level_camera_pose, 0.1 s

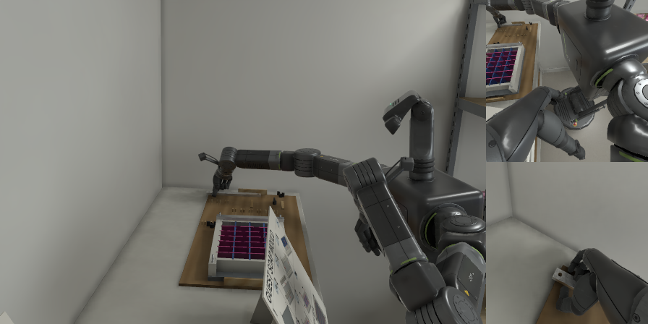R -99 653 1936, -25 97 1, 0 -1 100, 19, tips 17 23 106, 17 70 107, 7 43 73, -10 40 63, -21 39 58. L 362 458 1021, 55 81 -19, 12 -30 -95, 96, tips 15 12 123, 21 -106 124, 4 -106 125, -13 -107 122, -28 -104 102. Base. Camera 659, 1 25 97, 100 -4 0
R475663734475597501500499600019t500500500i500500500m500500500r500500500l500500500 L590614505555581481512470405096t500500500i500500500m500500500r500500500l500500500 B500500500

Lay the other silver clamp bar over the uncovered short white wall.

Rr500500502l500500502
